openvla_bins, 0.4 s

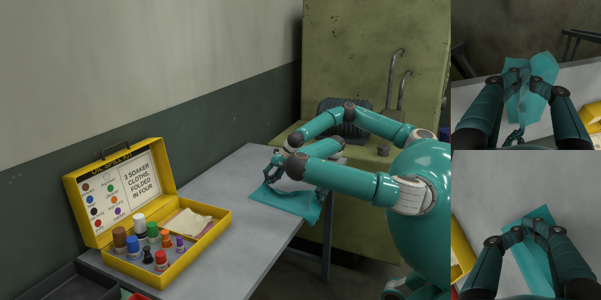R 194 137 1626, -46 77 44, 85 25 46, 0, tips 0 -1 144, 12 1 146, -12 4 147. L 388 196 1455, -18 93 31, -64 13 -76, 0, tips 0 2 144, 12 1 145, -12 -4 147. Base. Camera 1643, -6 -93 -37

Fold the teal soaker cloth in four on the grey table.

137 137 140 127 127 124 0 128 128 128 128 128 128 128 128 128 136 139 140 128 129 129 0 128 128 128 128 128 128 128 128 128 128 128 128
